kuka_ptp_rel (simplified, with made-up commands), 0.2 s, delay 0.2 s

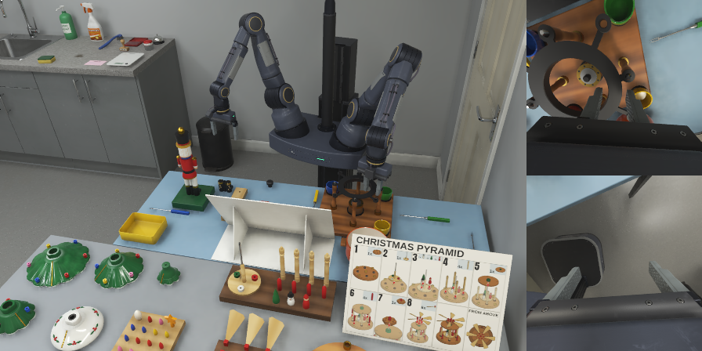R joints 10 1 -23 127 -24 43 -17, 271 -379 891, 0 0 -100, 0 -100 0, 110. L joints 34 18 17 107 -30 54 -9, 397 365 901, -1 -1 -100, 14 99 -1, 37. Torso joints 476. Base. Camera 1690 723 1902, -69 -44 -58, -50 86 -6

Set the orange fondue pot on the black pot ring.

L: PTP_REL {A1 -1.57, A2 2.33, A3 0.92, A4 -5.59, A5 -0.23, A6 4.02, A7 -3.02}
